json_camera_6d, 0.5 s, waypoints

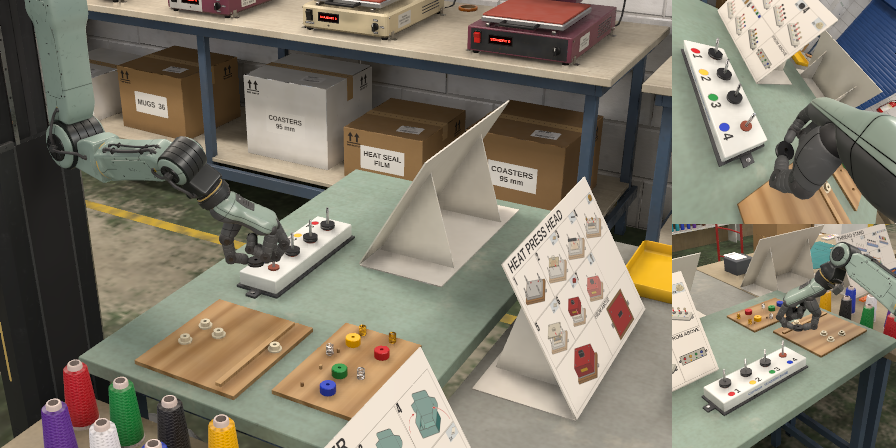R -155 80 1914, 1 90 43, 100 -4 5, 14, tips 23 33 128, 23 79 130, 8 54 76, -13 51 68. Base. Camera 988, -2 -90 -43
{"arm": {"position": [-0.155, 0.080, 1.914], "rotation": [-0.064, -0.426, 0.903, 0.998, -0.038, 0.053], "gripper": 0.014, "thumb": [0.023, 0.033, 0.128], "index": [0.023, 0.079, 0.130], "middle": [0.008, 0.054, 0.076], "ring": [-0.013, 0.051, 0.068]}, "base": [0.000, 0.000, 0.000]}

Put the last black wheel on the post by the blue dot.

{"arm": {"position": [-0.129, 0.040, 1.977], "rotation": [-0.090, -0.430, 0.898, 0.996, -0.054, 0.074], "gripper": 0.000, "thumb": [0.022, 0.038, 0.127], "index": [0.024, 0.074, 0.129], "middle": [0.008, 0.054, 0.076], "ring": [-0.013, 0.051, 0.068]}, "base": [0.000, 0.000, 0.000]}
